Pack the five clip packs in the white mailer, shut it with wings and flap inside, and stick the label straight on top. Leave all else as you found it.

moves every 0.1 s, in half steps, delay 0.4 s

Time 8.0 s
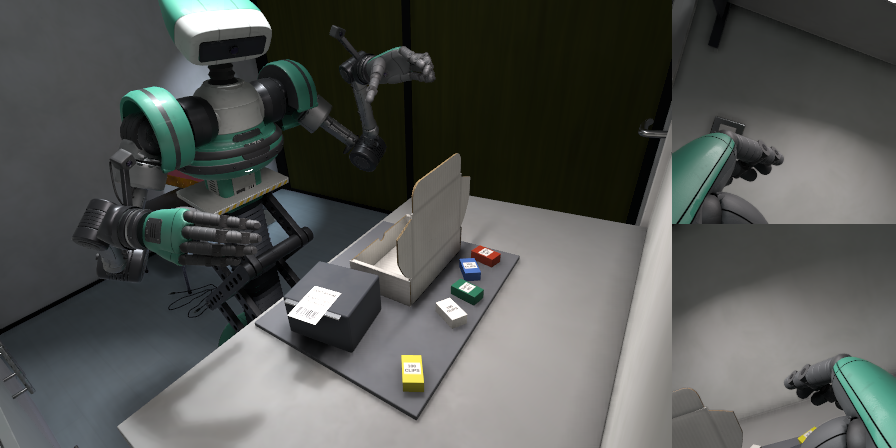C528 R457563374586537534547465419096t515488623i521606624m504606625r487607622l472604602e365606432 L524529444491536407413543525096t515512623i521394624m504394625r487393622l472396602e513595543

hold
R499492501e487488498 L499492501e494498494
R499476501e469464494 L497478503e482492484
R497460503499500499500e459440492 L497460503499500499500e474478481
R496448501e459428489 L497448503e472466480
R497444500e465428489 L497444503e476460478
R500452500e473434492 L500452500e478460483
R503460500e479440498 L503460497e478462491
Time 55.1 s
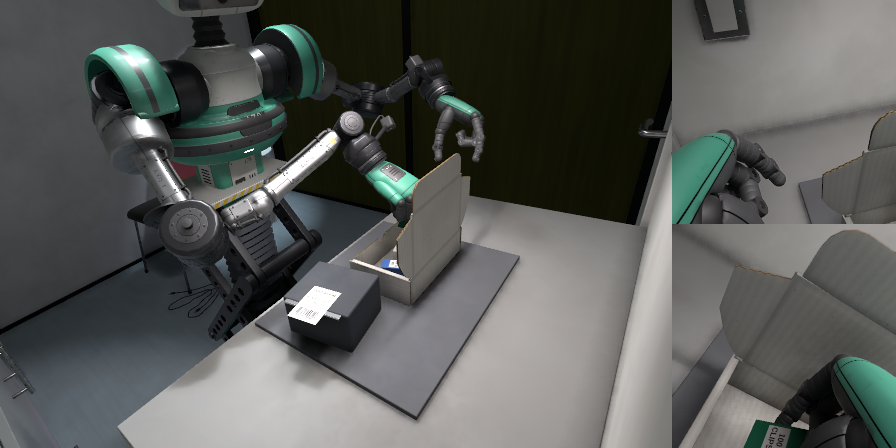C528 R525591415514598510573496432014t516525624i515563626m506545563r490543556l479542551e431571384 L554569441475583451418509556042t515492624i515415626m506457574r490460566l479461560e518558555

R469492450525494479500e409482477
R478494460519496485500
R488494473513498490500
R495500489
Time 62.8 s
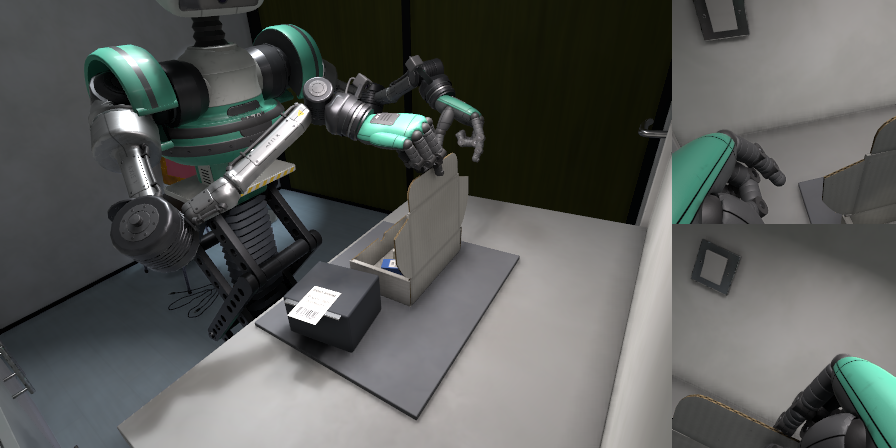C528 R533558399550586497570457443000t515536625i517551626m506543573r490540565l478539558e425562373 L554569441475583451418509556042t515492624i515415626m506457574r490460566l479461560e518558555

R489502508490500487500m500500497r500500497l500500498
R481504515483500480500
R475508521479500475500m500500497r500501498l500501498
R473512521478500471500
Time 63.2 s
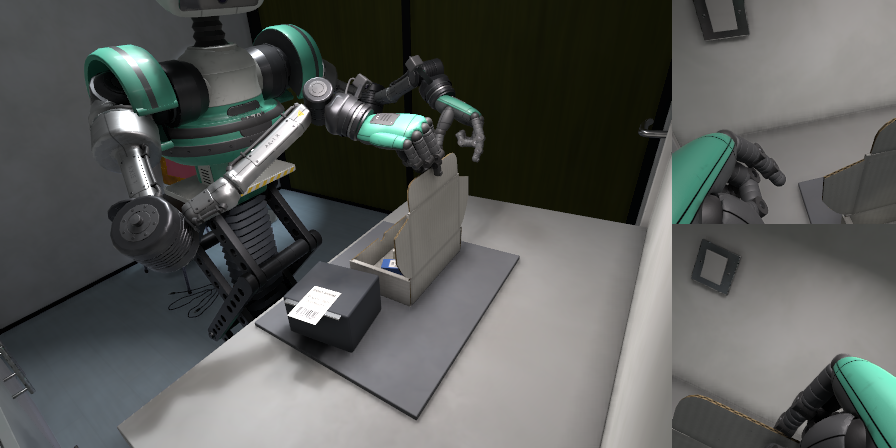C528 R533558399551586496570457443000t515536624i517550625m506543569r490540561l479540555e425562373 L554569441475583451418509556042t515492624i515415626m506457574r490460566l479461560e518558555

R471516522477500470500m500500497r500501498
R473522523475500471500
R474528522475500471500m500501498r499501499l500501499
R477534519475500471500e460522510
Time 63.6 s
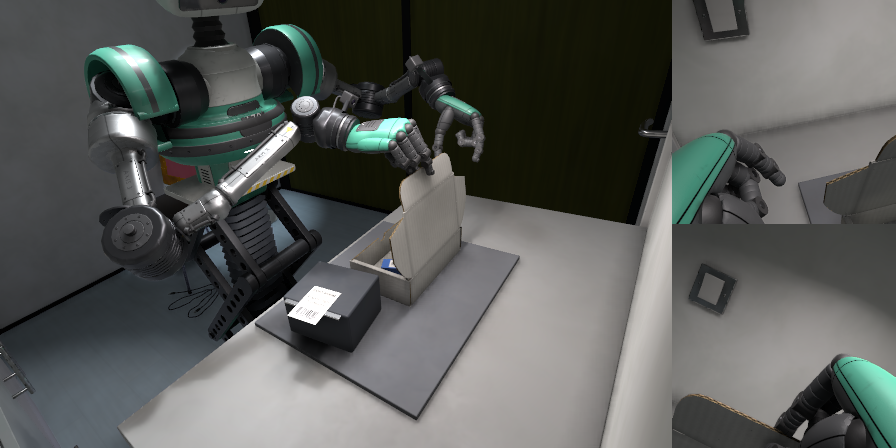C528 R529559402563577486562440449000t515537624i517550625m506544566r490540558l479540552e420566373 L554569441475583451418509556042t515492624i515415626m506457574r490460566l479461560e518558555

R481540515477500473500
R486548511477500473500t501514495m500501500r500502499
R494554506477500473500
R500554500477500473500
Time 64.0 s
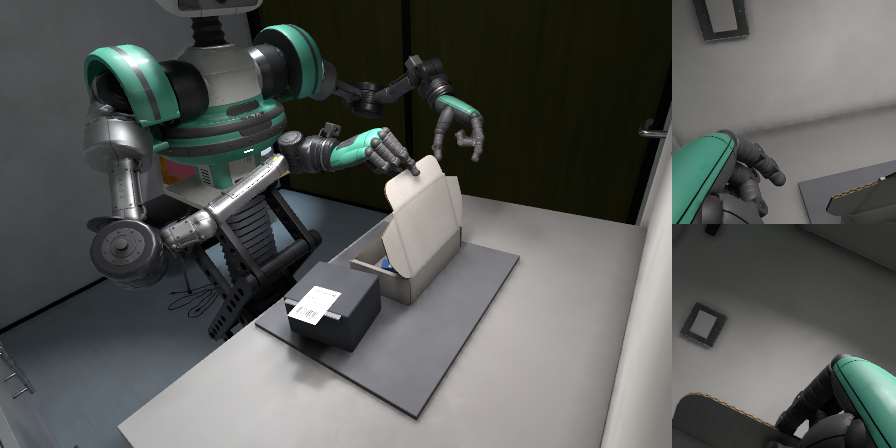C528 R524561406578558475547420461000t516538624i517551626m506544563r490541557l478541551e411572375 L554568441475583451418509556042t515492624i515415626m506457574r490460566l479461560e518558555

R509554495478500474500
R514554489478500477500t501509497i504479492
R517544486483500483500
R516534488489500488500
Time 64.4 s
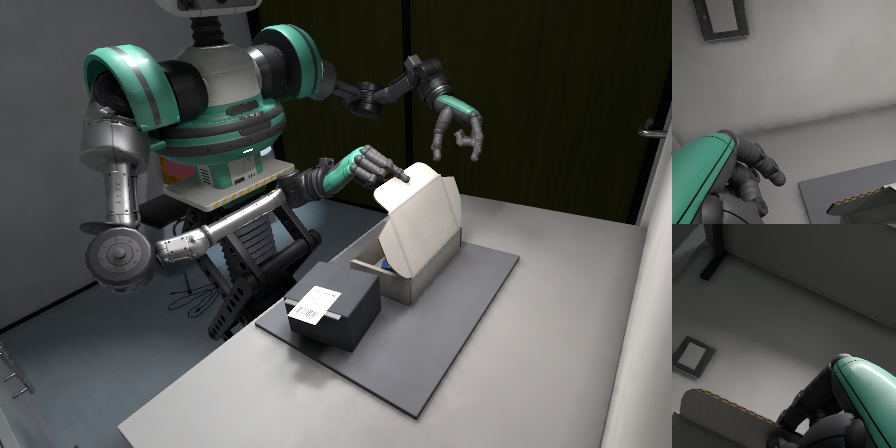C528 R520567409588534467528407476000t516542623i516555626m506545563r490543556l478542551e404576378 L554568441475583451418509556042t515492624i515415626m506457574r490460566l479461560e518558555

R513526490
hold
hold
hold
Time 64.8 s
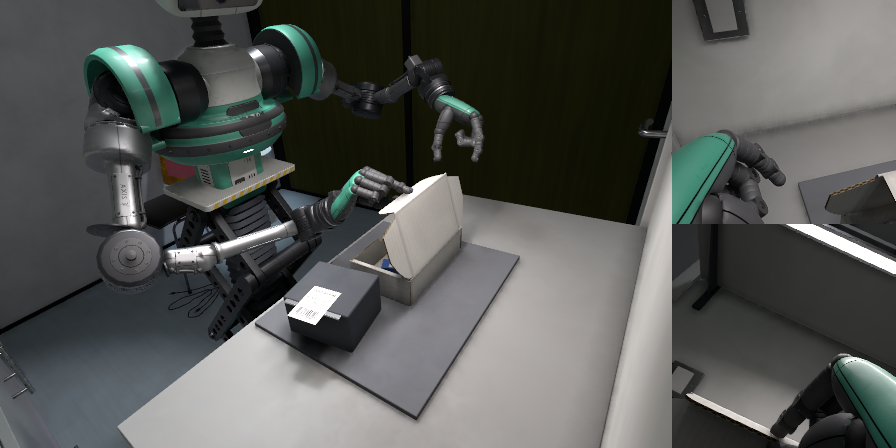C528 R522573408592513463510401490000t514540624i516556627m506545563r490543556l478542551e405578380 L554568441475583451418509556042t515492624i515415626m506457574r490460566l479461560e518558555

R501510499
R493502504
R483498514
R475498521501502504500t503513495e487500498
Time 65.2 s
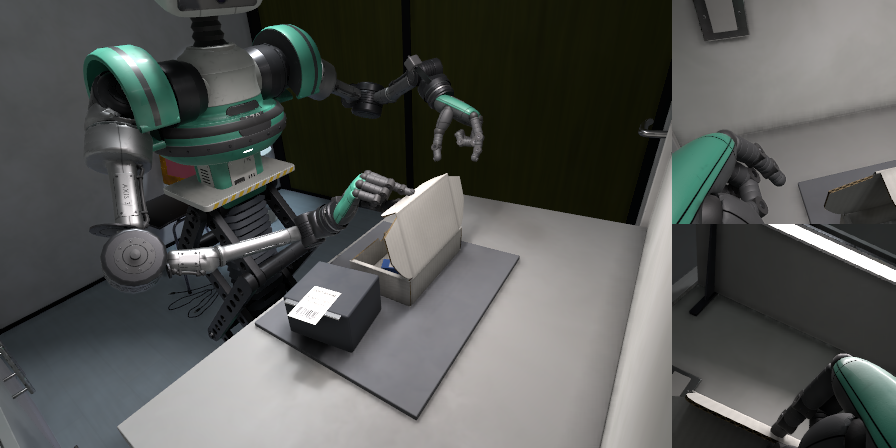C528 R523573408592510463508401492000t514539624i516556627m506545563r490543556l478542551e407578381 L554568441475583451418509556042t515492624i515415626m506457574r490460566l479461560e518558555

R468506525
R467516526
R468526528
R471532525
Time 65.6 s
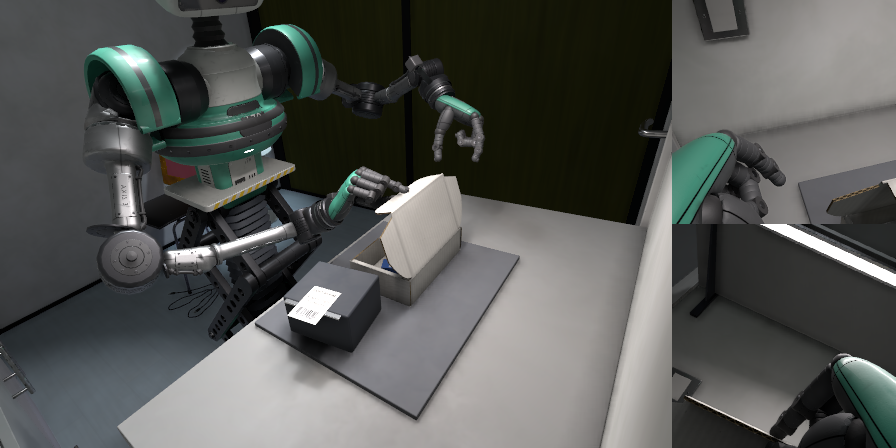C528 R520572410592512463509401492000t515539624i516554626m506545563r490543556l478542551e405578381 L554569441475583451418509556042t515492624i515415626m506457574r490460566l479461560e518558555

R477528519
R484520515
R493510507
R497504503
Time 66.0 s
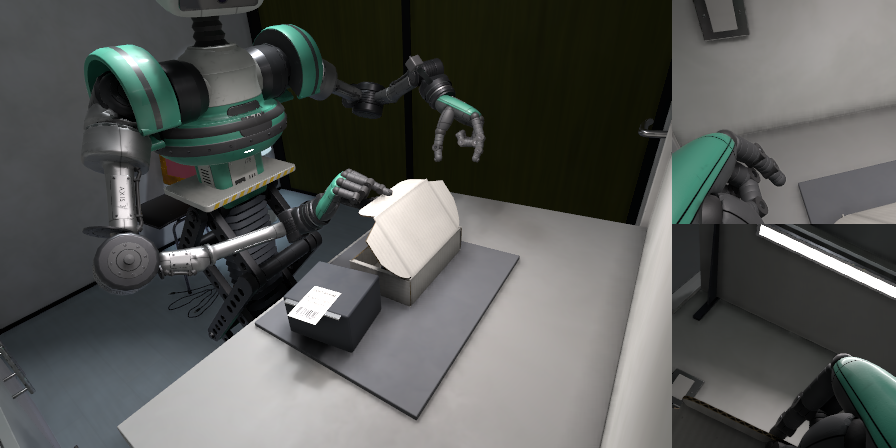C528 R513575415592512462510401491000t515539624i516553626m506545563r490543556l478542551e402579382 L554569441475583451418509556042t515492624i515415626m506457574r490460566l479461560e518558555

hold
hold
Rt502511496i503486495 L497502497496498498500t500498500i500502500
R499500501t501504499i501495499 L493506493490494496500t500492500i500508500
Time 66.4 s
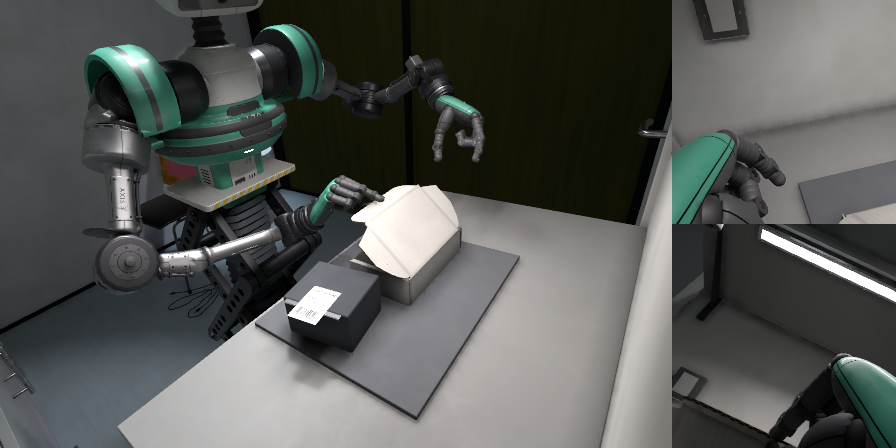C528 R510579418592513462510401491000t515539624i516553626m506545563r490543556l478542551e400581383 L554569441475583451418509556042t515492624i515415626m506457574r490460566l479461560e518558555

R496496504t500499500i500501500 L483510485480490494500t500489500i500511500
R494492506i499501500 L479512481472488491500t500489500i500512500
R486484505501498501500t500498500i499501500 L476512478469488488500t500491500i500506500
R479478501503498503500t500497500i499501500 L476512478472488488500t500493500i500506500
R475466480510494507500t500494500i499505499m500500502r500499501l500499501 L481510483478490491500t500499499i500506499r500500499
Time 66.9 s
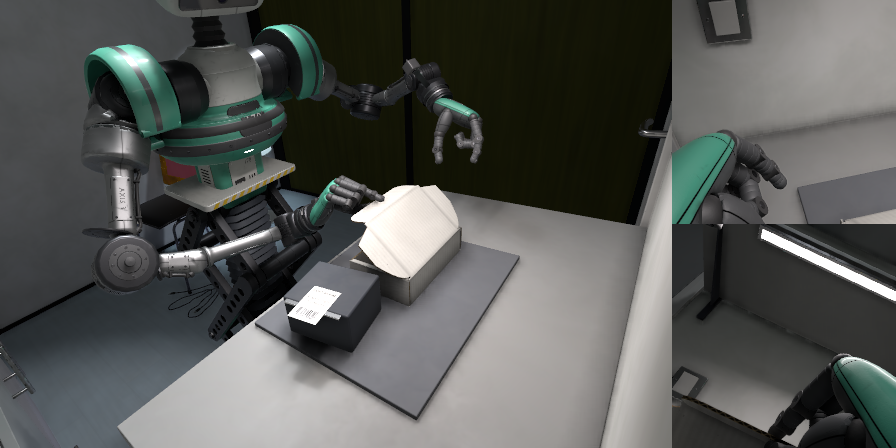C528 R510579418592513462510401491000t516538624i517554626m506545563r490543556l478542551e400581383 L554569440478582446416513553034t515488625i515420626m506457574r490460566l479461560e517559555

R477458453517490515500t500489500i499513498m500501504r500499502 L489508488486492494500t500500499i500503500r500501500
R482454429522488517500t500489500i499513499m500499505r500498506l501498505e446434441 L494504494493496496500t500499500i500502500r500501500
R485460418526488519500t500494500i500508500m500498507r500499504l501499504e442420439 L497502497t500494500i500506499m500500499r500500499l500500499
R489472413529488519500i500502500r500499507 Lt500498501i500500499m500499500r500499500l500499500
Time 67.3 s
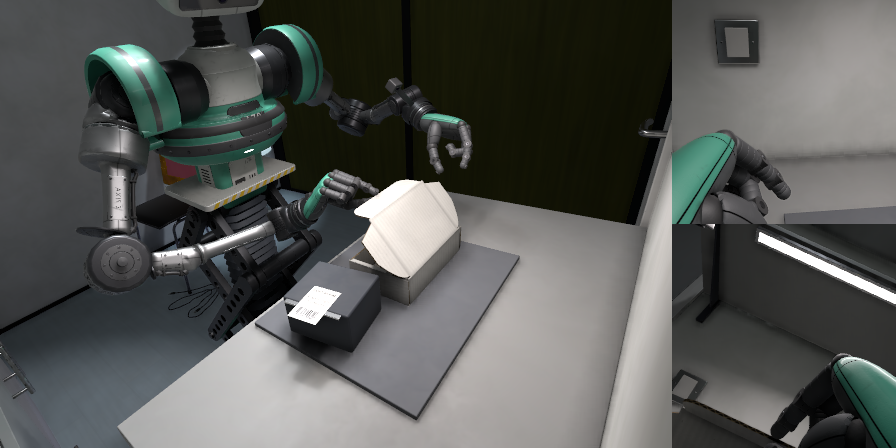C528 R507576418592515464512401490000t515536624i516556627m506545563r490543556l478542551e398580382 L549571435490570429414529541018t515477625i515430626m506457574r490460566l479461560e506570556

R492484419532488519500m500499504l500500502 Li500498500l500499500
R496496429532492519500r500499503 Lt500501500m500500501l500500501
R499504438532494519500m500500502r500500502l500500502
R503508445534496518500r500500501
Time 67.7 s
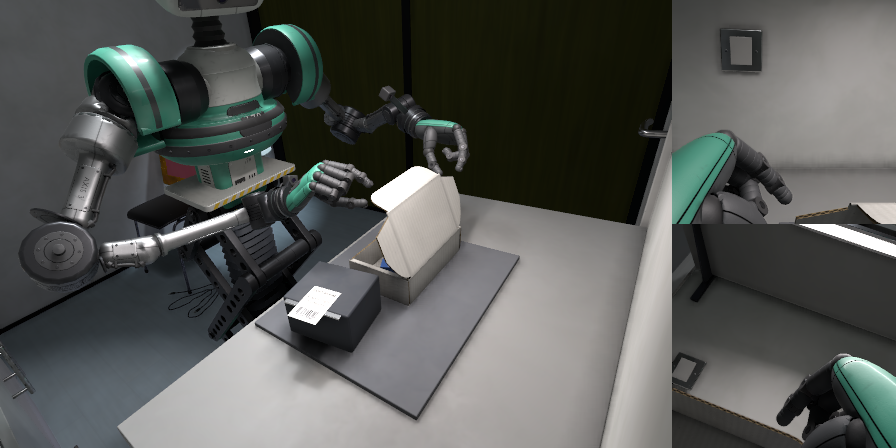C528 R503568404592533476527407475016t515525624i515569625m507544570r490541561l478540555e387567371 L548572433493566426414533538013t515474624i515435625m506457573r490460566l479461559e501575554

R502508453535498519500l500500502
R502506459535502519500
R501504463534502518500l501500501
R501506469534502518500
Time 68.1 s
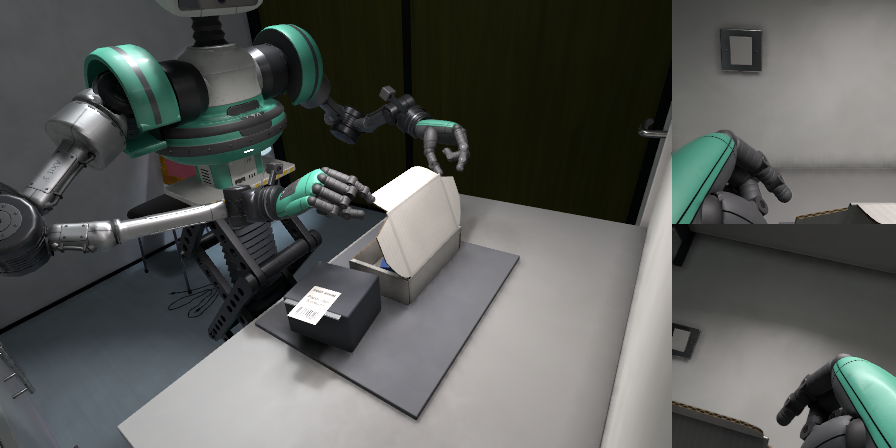C528 R502568390587549492541420456016t515525624i515569625m507543573r490540566l478540558e377553365 L548572433493566426414533538015t515475624i515432625m506457574r490459566l478461560e501575554

R501508472534504518500
R501508475534504518500l500499500
R499508479531504515500
R499508484524504510500
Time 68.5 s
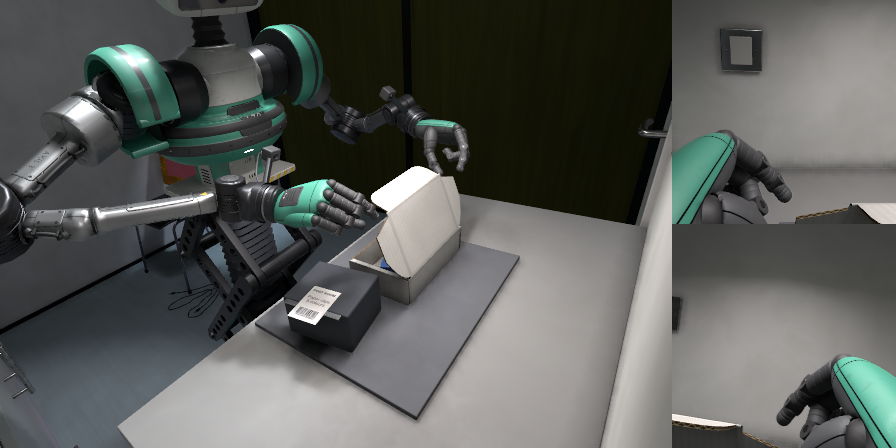C528 R502570382580560506550439438016t515525624i515569625m507543574r490540566l479540559e374546363 L548572433493566426414533538015t515475624i515432625m506457574r490459566l478461560e501575554

R499506490517504506500
hold
hold
hold
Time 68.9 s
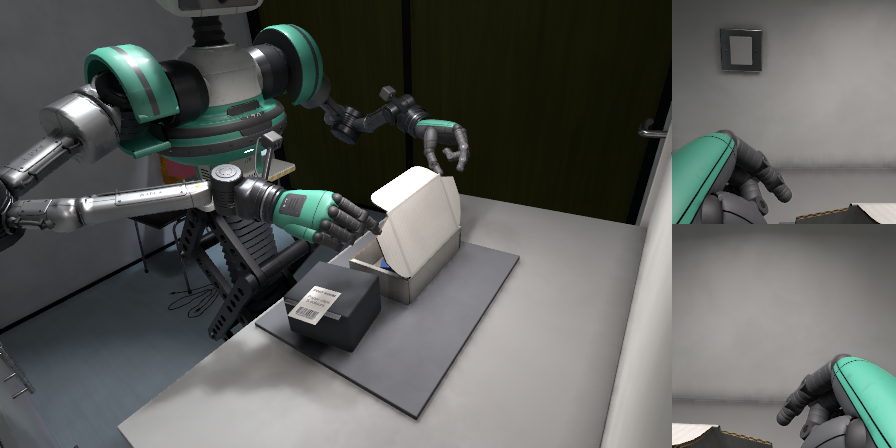C528 R502572378573566519554461425016t515525624i515569625m507543574r490540566l479539559e373542362 L548572433493566426414533538015t515475624i515432625m506457574r490459566l478461560e501575554

R506506503t500504500i500496500 L499504493t500495500i500504500
R514512506 L497512486
R524520510t500504500i500496500e528518495 L498520477t500495500i500504500
R528522512t499503500i500496500 L498524474t500496500i500504500
R521516510t499503500i500496500 L498518480499500499500t500497500i500504500
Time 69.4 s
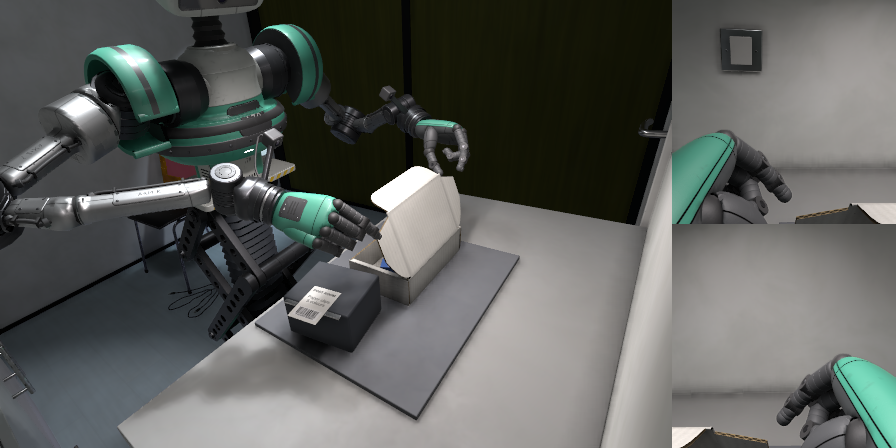C528 R502572377572566521553466422016t515525624i515569625m507543574r490540566l479539559e373541362 L548572433493566426414533538015t515475624i515432625m506457574r490459566l478461560e501575554

R511510506t500503500i500496500 L499510490t499496500i500505500
Rt500503500i500496500 L497504497t499496500i500505500
Rt500503500i500496500 Lt500496500i501505500
Rt500503500i501495500 Lt500496500i500505500
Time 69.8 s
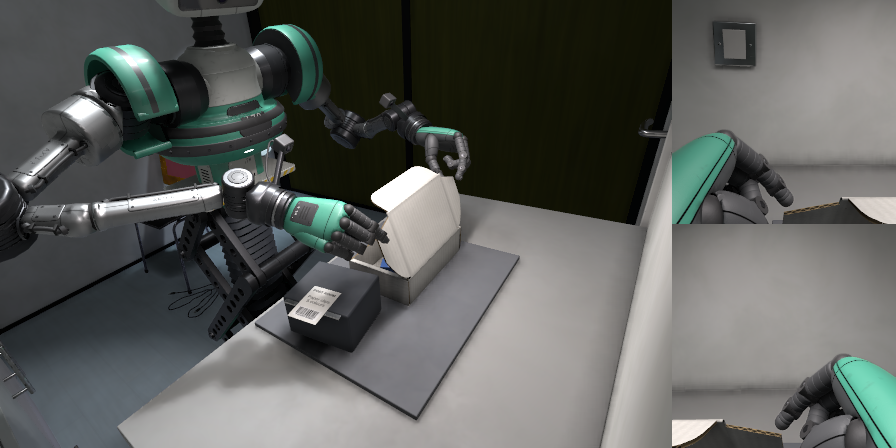C528 R506576379572566521553466423009t515530624i515564625m507543574r490540566l479539559e378544361 L548576429493566426414533538007t515469624i515437625m506457574r490459566l478461560e500578550

Rt500504500i501495500 Lt500496500i500505500
Ri501495500 Lt500496500i501505500
Rt500504500i500495500 Lt500496500i500502500
Rt500504500i500497500 Lt501492497i502509496m500500499r500500499l500500499
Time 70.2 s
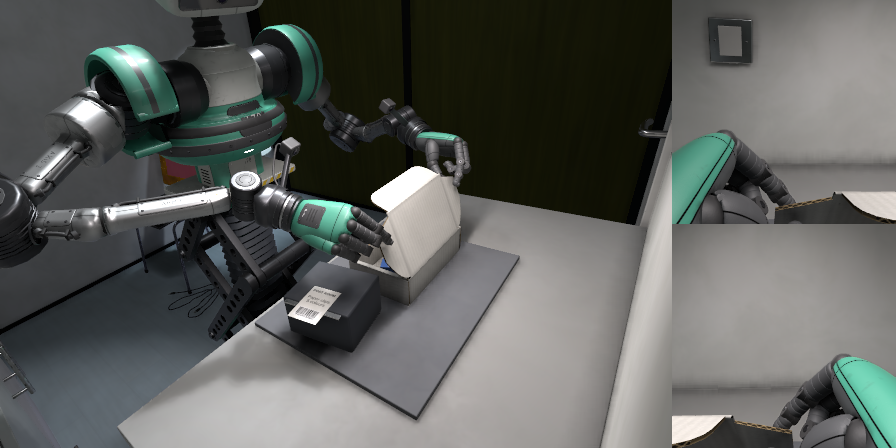C528 R508577380572566521553466423003t515533624i516559625m507543574r490540566l479539559e380546361 L548577428493566425414534538000t515464624i516443626m506457574r490459566l478461560e500579549

Rt500504500i500500499 Lt502484493i503518492m500500497r500500497l501500497
R500500500501504499500t500504498i501492497 L500500500499498501500t503476489i504524488
R500500503503510497500t502513495i503484494m500500498r500500497l500501498 L500500500497492503500t504474488i504520489m500500497r500500497l501499497
R498502504504518496500t503523490i504478490m500500497l501500497 L496502501496482504500i504519490m500500497r500500497l501500497
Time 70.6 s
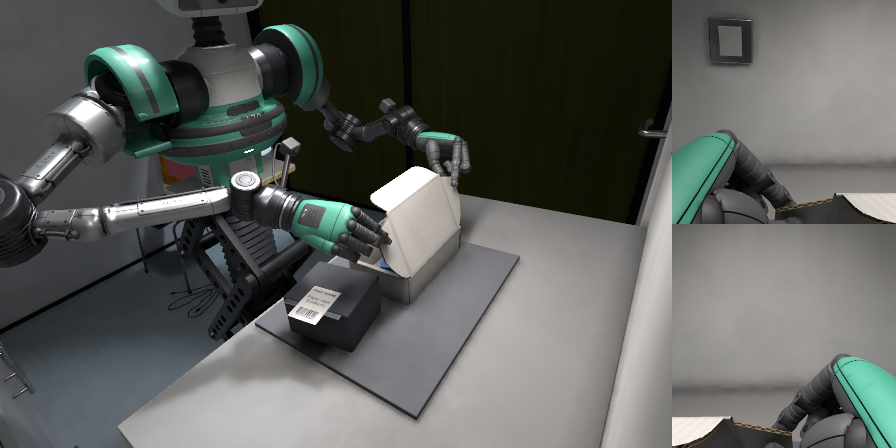C528 R508577379572566521553466422000t515538624i516554626m507543574r490540566l479539559e380546362 L548577428493566425414534538000t515461625i516446626m506457574r490459566l478461560e500579549

R496502507507528493500t504527488i504480490m500500497r500500497l501501497 L491502503491472505500t504476489m500500497r500500497l500500498
R496502507509534492500m500500497r500500497l501501498 L491502503490466507500t504478490i504522489m500500497r500500497l500500498e423550454
R496502507510536490500t504524489m500500497r500500497l501501498 L493502504490464510500
R496502507510536490500m500500497r500500497l500500498 L493504504490464510500m500500497r500499497l500499498
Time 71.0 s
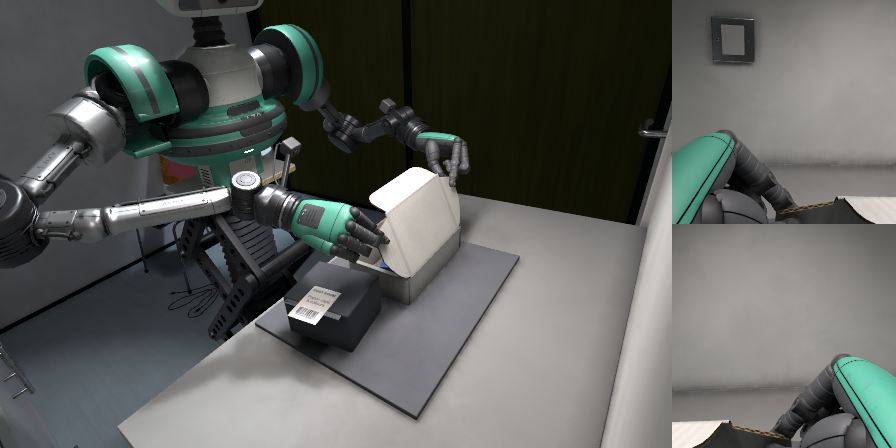C528 R508577379573565519551467420000t515536625i517549625m507543573r490540565l478539559e380547362 L548577428494565425413533535000t514461624i517449625m506457571r490460563l479461557e498580548

R494502508509536492500 L490504504490464507500
R494504511509536492500t505522490i504478489m500500497r500501497l500500498e541542519 L487504504490464507500t505478491m500500497r500499498l500499498e423520449
R494504514510536490500 L487506504491464508500e440510460
R494504517509534492500t507522491m500500497r500501498l500501498 L483506502491466508500e451506469
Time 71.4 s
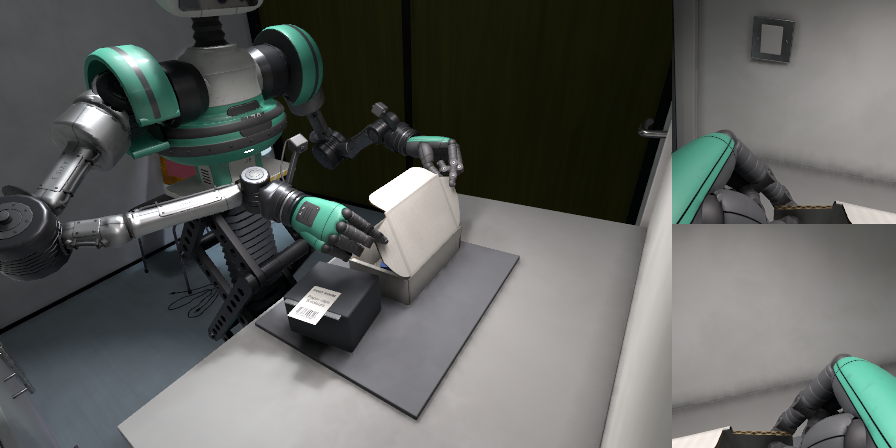C528 R507578380580560506530470409000t514539623i517551625m507543569r490540561l479540555e385555364 L547578428508560421405530513000t514459623i517448625m506457567r490460560l479460554e483590540

R494506522510530493500 L477506502491470505500t507479491m500499499r499499499l500499499e458504476
R498506530507524493500t508522491m500501498r499501499 L472506499493476504500e471502487
R502506534504518496500 L468506492494482503500e486500494
R508504537503510497500 L466506485496490504500e503500497
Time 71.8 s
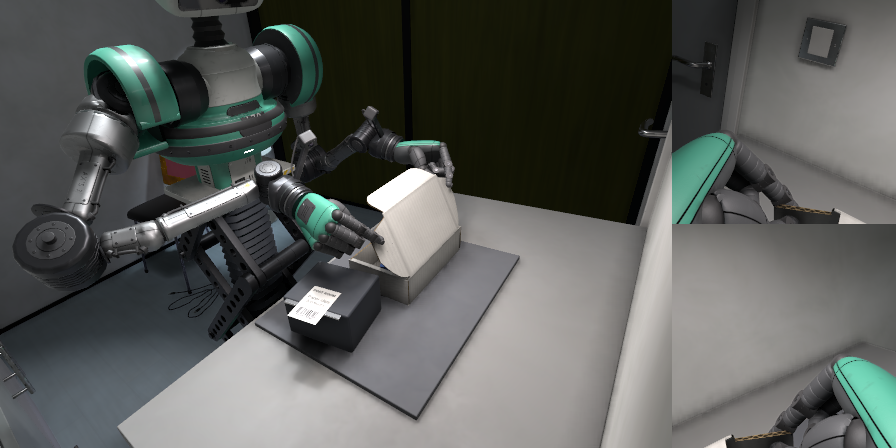C528 R506578382583555489503476403000t513539623i517551625m507543566r490541558l479540553e393564368 L545578429526556421404524486000t513459623i518448625m506456564r490459557l478459552e467595529

R513506537503506497500t507518492i504475488r500501499l500501499 L469506480497494503500t507482492i504525488r500499499e513500499
R515504530 L475504480e518502499
R514502523 L483504483e520502500
Rt502521491m500501500 L490502487500502500500e514502500
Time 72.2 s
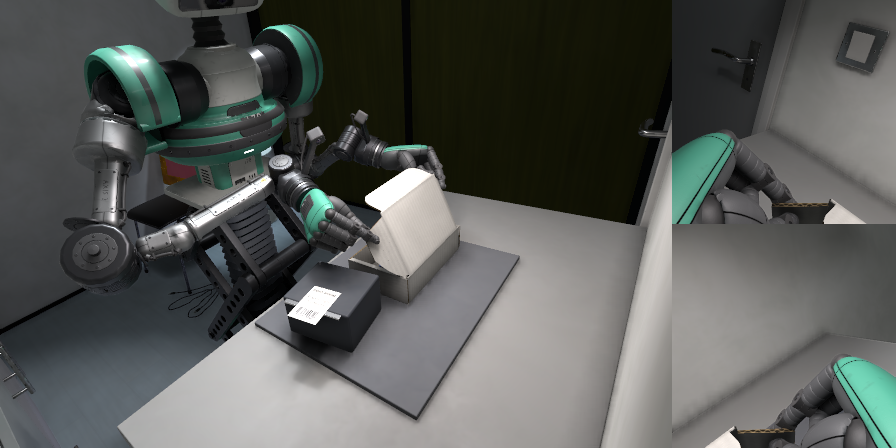C528 R505579386582552476484481403000t514542623i517553626m507544563r490542557l478541552e401572374 L541579430539553424408519466000t514457623i517446626m506456563r490458556l478458551e461595526

L495502491t501479491
hold
hold
R501500501500494503500t500511496i502487495 L499500499503506500500t500489496i502513495e517498512
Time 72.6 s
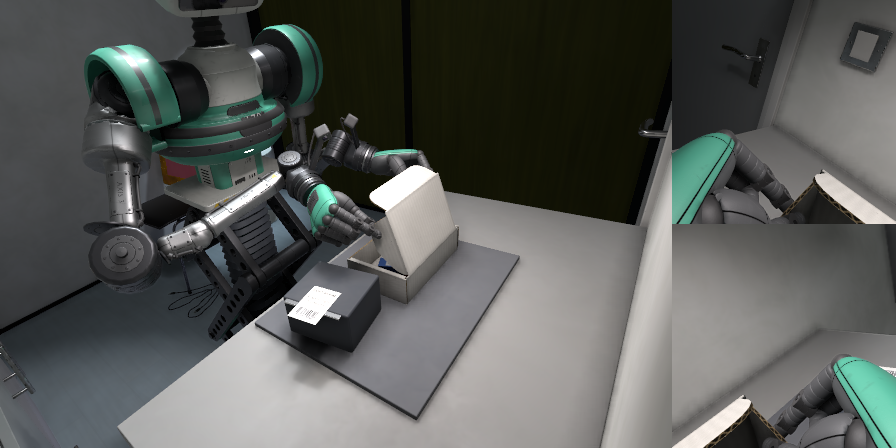C528 R506580391582551473480482404000t518540624i516553626m507544563r490543556l478542551e407575378 L536580427541552425409518462000t518459624i516446626m506456563r490457556l478458551e463595526

R499498499498490504500t500499500i500499500 L503500503503512500500t500499500i500501500e531496523
R495496491497482506500i500501500 L510498507506518500500t500501500i500499500
R489496486496476507500t500499500i500501500 L515498513509524497500t500501500i500499500
R485498478494472508500t500498500i500501499 L518498516509528495500t500502499i500498499
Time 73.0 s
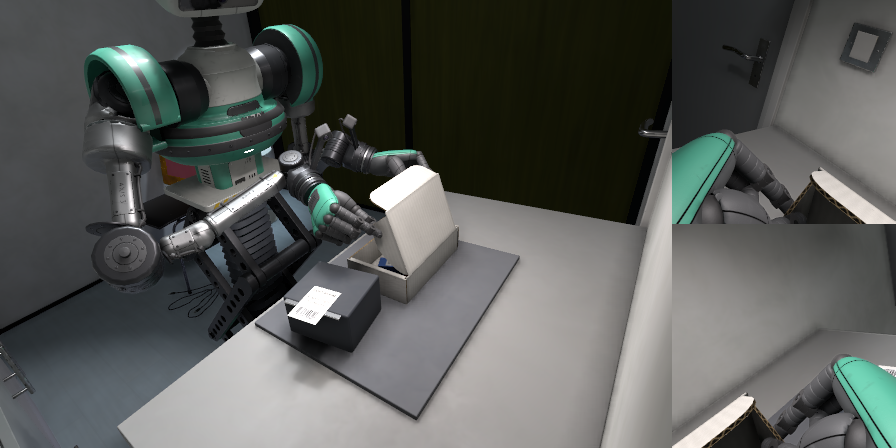C528 R507580391582551473479482404000t519539624i516553626m507545563r490543556l478542551e407575378 L536580427542552425409518462000t519459624i516446626m506456563r490457556l478458551e464595526

R484500477494470508500t500498499i499506500 L518498519509530495500t500503500e558474566
R486500480493468510500t499491500i498516500m500499504r500500503l500498503 L518498519511530495500t499509500i499491499m500500502r500501504l500501503e565466568
R489500483493466510500t498486500i498523498m500498507r500499504l500499503 L517496517511532495500t498514501i499487500m500501507
R492502483493464513500t498488501i499518499m500499507r500497504l501498506 L517498515513534496500t497513500i499487500m500500505r500502507l501502506
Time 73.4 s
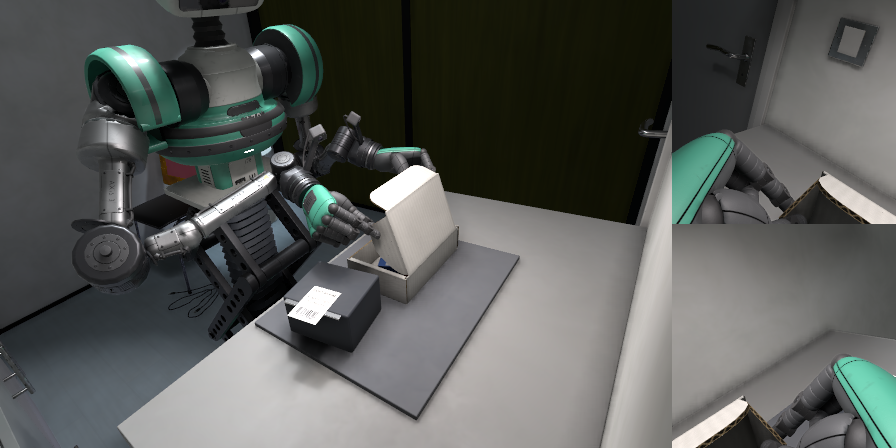C528 R505580390582554480490480403000t519537624i516554626m507545563r490543556l478542551e401572374 L538580428534554423406520472000t518461624i516444626m506456563r490457556l478458551e471594532

R492504483493464513500t498494500i500506499r500498505l501500503 L515500510514536495500i500493500m500500503l501501503
R495500483491466511500i500498500m500500504r500499505l500500503 L515498507516536493500m500500502r500499503l500500503
R495498483490466513500r500501503l500500502 L515496507514536492500m500500502r500500502l500500502
R498498483490464513500r500500502 L514494506513536493500m500500505r500500502
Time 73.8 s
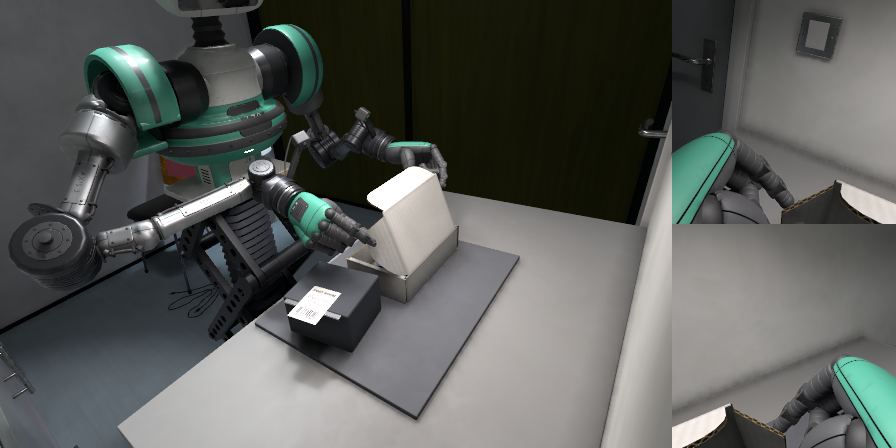C528 R502580386581559496514475404012t517528624i515566626m507544567r490542559l478541553e388561367 L541580432519559422403525495009t517470624i515436625m507456566r490458559l478459553e483587546

R499496482488464511500m499500501r500500502 L514494503513536490500
R502494482487464510500l500500501 L517492500513536490500m500500502r500501501l501500501
R503492483487466510500m500500501 L517492498512534489500m500500501r500501501
R507490482486466508500 L519492493510534490500
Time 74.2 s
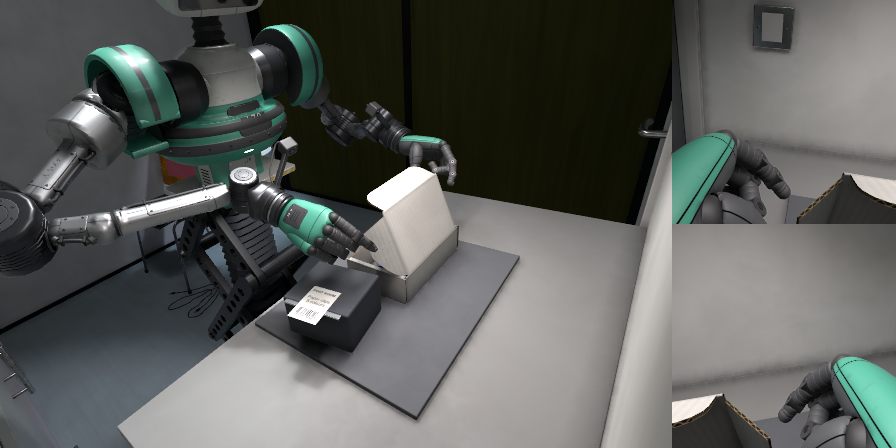C528 R501581383574566512540471413020t516523624i515572625m507543573r490540564l478540557e379550363 L543580434502567426407529523020t515478624i515429625m507456570r490459564l478460557e499574557

R512488483487466507500l501499501 L519490491509536489500l500501501
R514488486486464505500 L520488489509534486500
R517488489484464504500 L517490486509534486500
R520488492484466504500 L510490482506534486500
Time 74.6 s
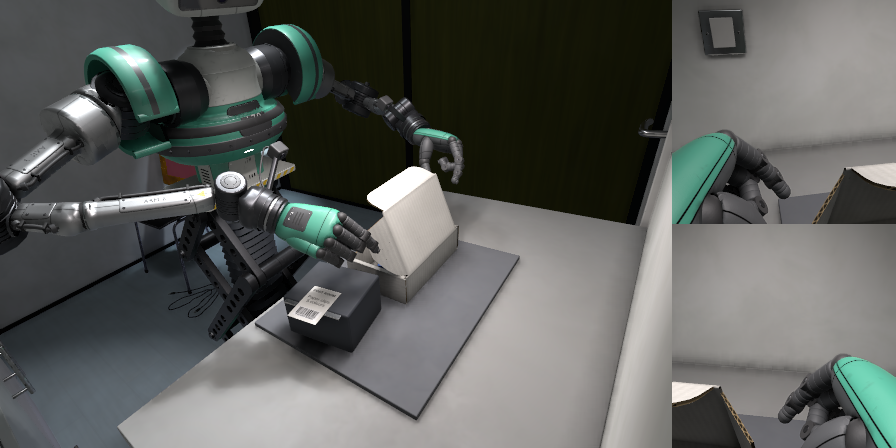C528 R501580380564573524563468429020t516522624i515572625m506543574r490540566l478540559e374541362 L546579435489574434419532549021t515478624i515428625m507456574r490460566l479460559e513556562

R524488496484466504500e534462484 L506488478505536485500
R527488502483466502500e541454483 L502492473505536485500
R528488506483466500500e544458485 L498492472503534486500
R527490510483468500500e543468490 L494492470502532484500
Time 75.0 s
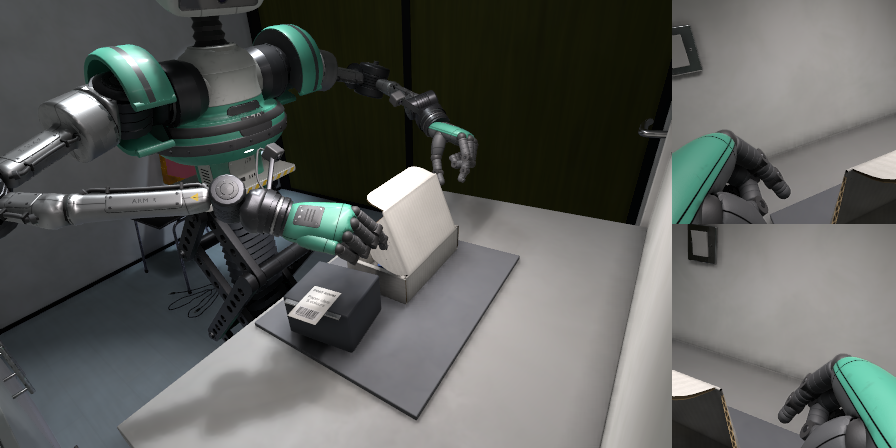C528 R503578377554579530580465451020t516522624i515572625m507543574r490540566l479539560e375536360 L550577433481580443437535569021t515478624i515428625m507456574r490460566l478461560e522543559

R527488510484470498500e540482492 L492490472500532486500
R521492510487476498500 L492494477500526489500
R514496509493482498500 L493496484500516492500
R506496506 L497496491499508496500
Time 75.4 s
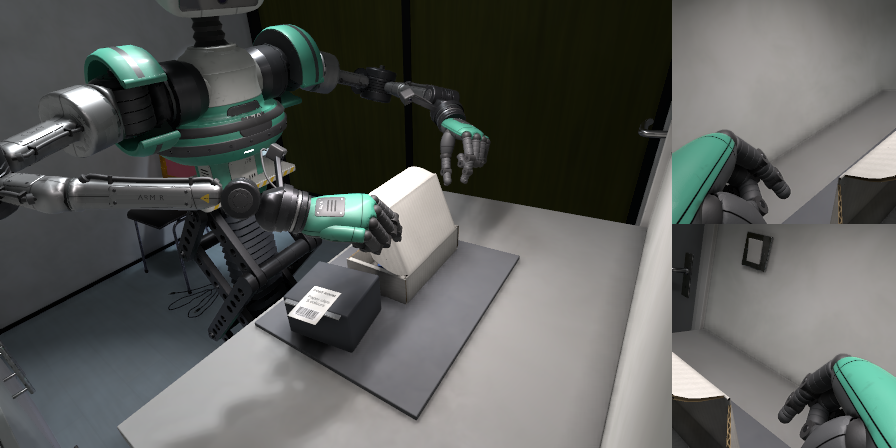C528 R508576377545583533589461477020t515522624i515572625m507543574r490540566l479539560e384528357 L550576428476584451460538583021t515478624i515428625m507456574r490460566l478461560e526548552

hold
hold
hold
R496502507500500492500 L494502506493500498500
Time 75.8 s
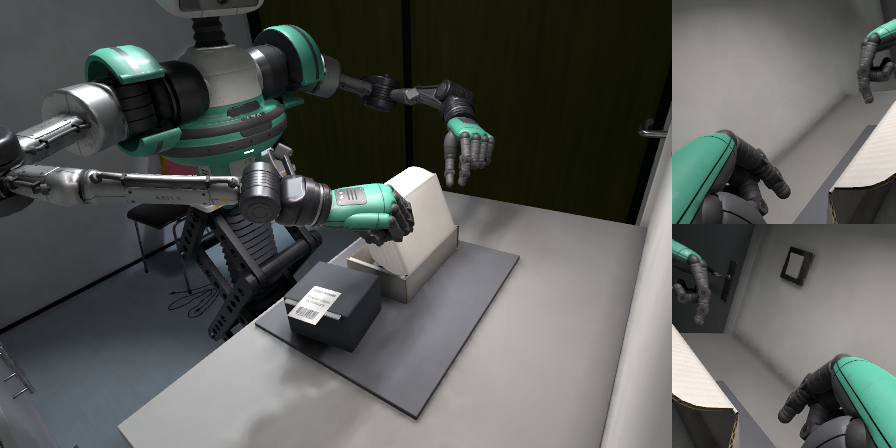C528 R513574379540586533591459496020t515522624i515572625m507543574r490540566l479539560e390527356 L549574423475586455479540589021t515478624i515428625m507456574r490460566l478461560e528552544

R490502513499500484500 L489504508485500495500
R484504518499500476500 L480506514478500494500
R480504519499500476500 L477506516476500495500
R487508518499500493500 L481506509493500498500
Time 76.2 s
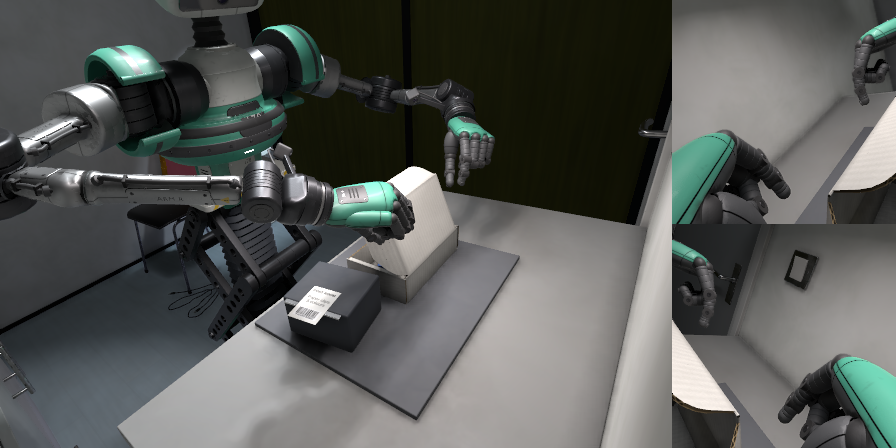C528 R513574380540586533591459497020t515522624i515572625m507543574r490540566l479539560e390527356 L549574422474586455481541589021t515478624i515428625m507456574r490460566l478461560e528553543

R500506514500500514500 L489506500514500503500
R508504509502500528500e536448491 L493506493528500506500
R508508506502500537500e538462494 L495510491535500508500
R507508507501500538500e545468495 L493508490538500508500
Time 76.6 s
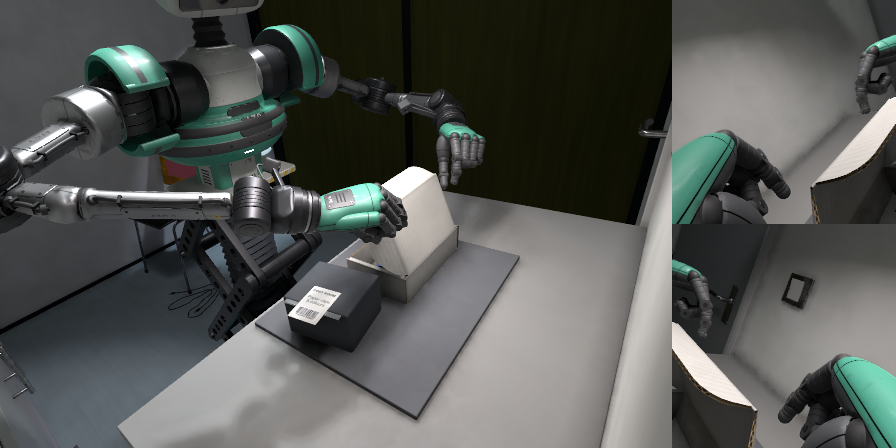C528 R511575383552579533584446497020t515522624i515572625m507543574r490540566l479539560e384533357 L546575425477579444482554583021t515478624i515428625m507456574r490460566l478461560e524555550

R507508507501502538500 L493508490538500508500
R510506510499502537500 L492504489535500508500
R511506514501500535500 L488506487532498508500
R514506520501500530500 L482506484528498506500
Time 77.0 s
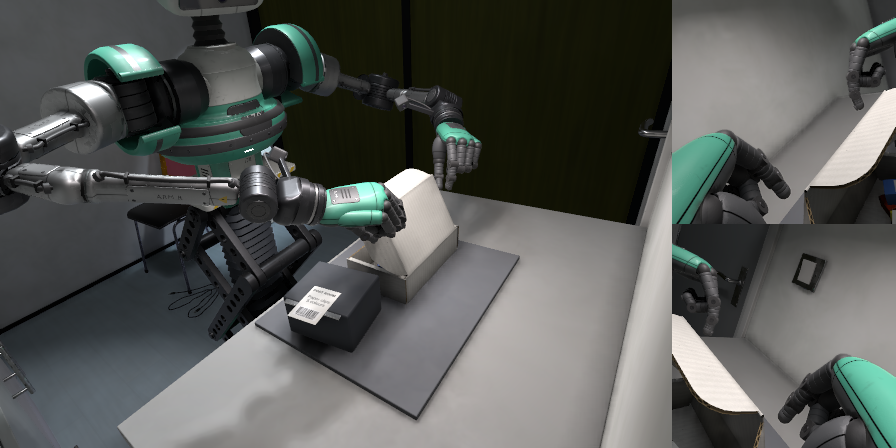C528 R511576385538586533592461497020t515522624i515572625m507543574r490540566l479539560e390525356 L543577424474587457481539590021t514478624i515428625m507456574r490460566l478461560e527551547

R514506523501500524500 L478508483524500505500t503499500
R508510523501500521500 L479512487521500505500
R501514521500500517500t504503500 L479514495517500503500t504497500
R491518517500500500500t505504500 L480518505501500501500t505496500
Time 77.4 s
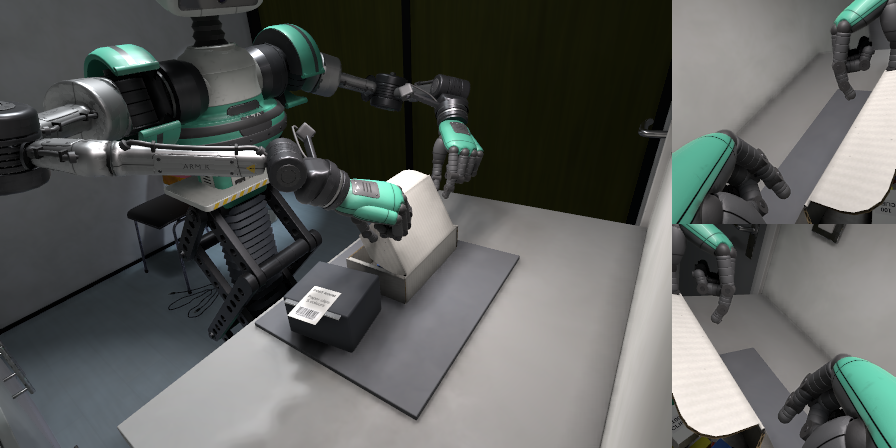C528 R511578387516593533599484497021t514522624i515572625m507543574r490540566l479539560e400519355 L542578423470593478480516597021t514479624i515428625m507456574r490460566l478461560e532551536

R483520517500500483500t506505500 L478520515484500498500t506495500
R474524514499500473500t506506500 L480522522472500494500t506494500
R473524512499500467500t506507500 L483524522468502492500t506494500
R473524506499500465500 L490524524465502492500t506494500
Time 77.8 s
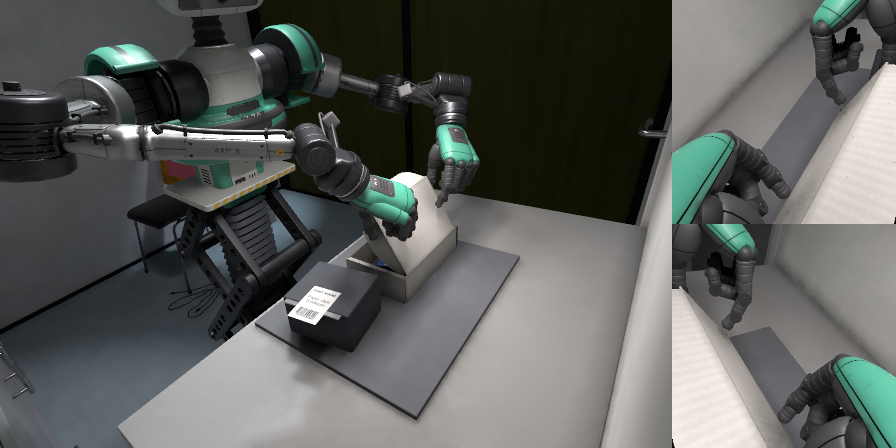C528 R513581391498594534600503497023t512519624i515572625m507543574r490540566l479539560e409517356 L538581421466594496479496598024t512481624i515428625m507456574r490460566l478461560e534551529

R476524501499500465500 L495524524466500494500
R480520497501500472500 L499520523472500497500
R483514497502500479500 L502514517480500497500t502498500
R489506497 L503508509489500497500t501499500
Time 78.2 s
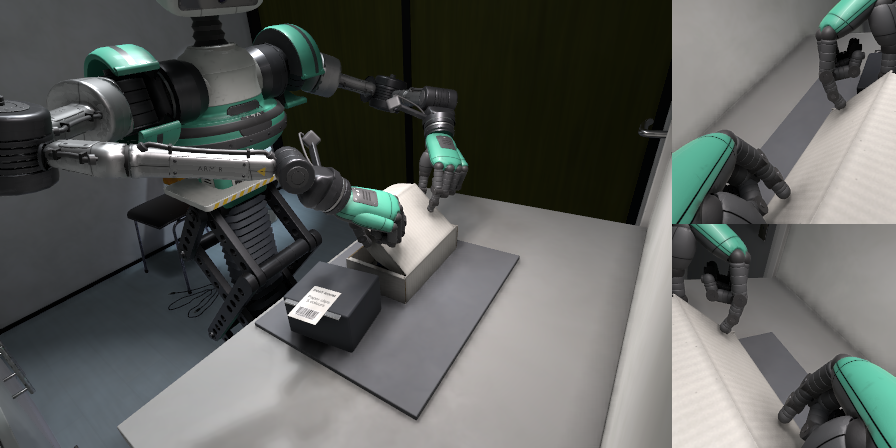C528 R509585393513594533599488497021t514522625i515572625m507543574r490540566l479539560e401521355 L535586425470594482479512597021t514478624i515428625m507456574r490460566l478461560e530552540

R496502498t501500500 Lt500501500i499502500
Rt500499500i501498500
Rt498497500 Lt499502500
R500498500499500499500t497495500i501500500 Lt498502500i500502500
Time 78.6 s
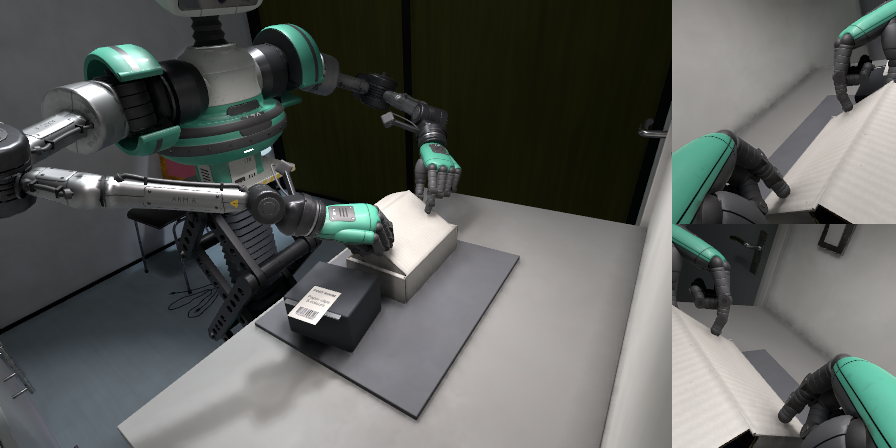C528 R505589393531589533595468497017t517525624i515572625m507543574r490540566l479539560e391527356 L535589428472589464480531593018t518474625i515428625m507456574r490460566l478461560e525551550

R496482498 Lt497502500
R493462498499504501500
R491444505494514506500i499501500 Lt499501500i500503500
R491436514489526508500
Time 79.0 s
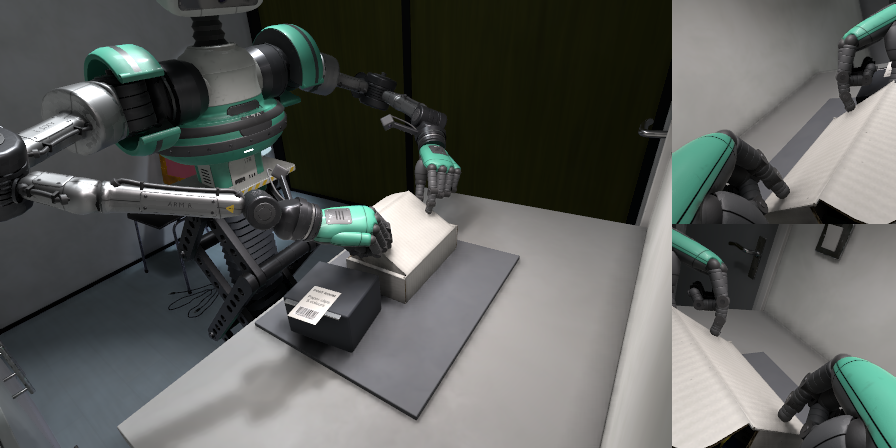C528 R505589393533589533594467496018t518525624i515573626m507543574r490540566l479539560e390527356 L535590428473589462481533592019t518476625i515428625m507456574r490460566l478461560e525551551

R495438524484532510500
R502446537483532508500e534492495
R513466565484532510500e581494492
R522484590486532508500e625502497 Li501503499
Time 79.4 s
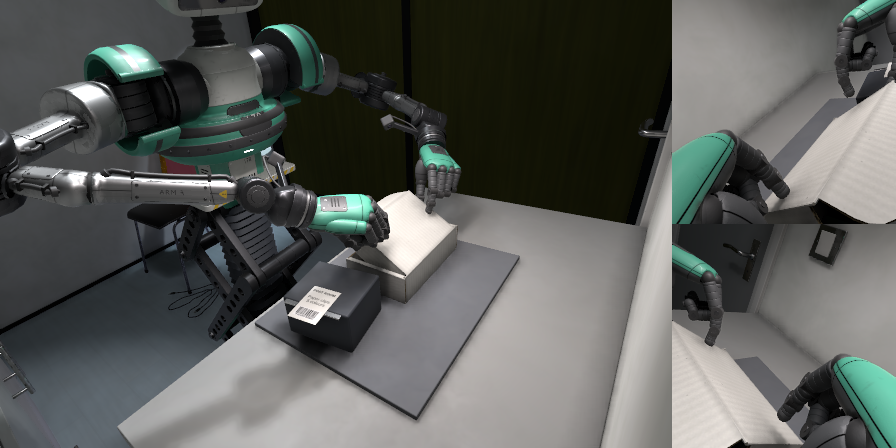C528 R504583393533590530594468493022t515521624i516573625m506543574r490540566l479539560e387527356 L535590428473589462481534592020t515477625i515428626m507456574r490460566l478461560e525551551

R527498601486530508500e654508510
R528506595487526507500e655508526 Li501504499
R524522568490518504500
R519538537
